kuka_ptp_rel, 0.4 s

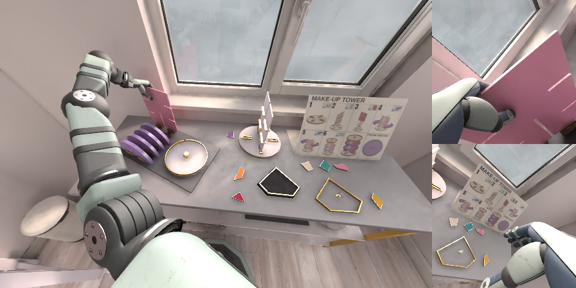R joints 162 44 57 104 77 -22 -34, 463 -247 388, 0 0 -100, 100 0 0, 81, tips 13 -10 103, 18 89 104, 3 90 105, -11 90 102. L joints 136 66 26 32 51 -53 -94, 459 665 221, 9 -20 -98, -99 -13 -7, 1, tips 14 -38 102, 19 -50 103, 3 -52 105, -11 -53 102. Torso joints 674. Base. Head 34 50. Camera 117 46 622, 53 36 -77, 56 -83 0

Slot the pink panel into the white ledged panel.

R: PTP_REL {A1 -0.01, A2 -0.08, A3 0.02, A4 -0.03, A5 0.01, A6 -0.03, A7 0.03}
L: PTP_REL {A1 -0.06, A2 -2.95, A3 -3.43, A4 -3.63, A5 -0.74, A6 -4.92, A7 1.64}
L: GRIP(0.0)
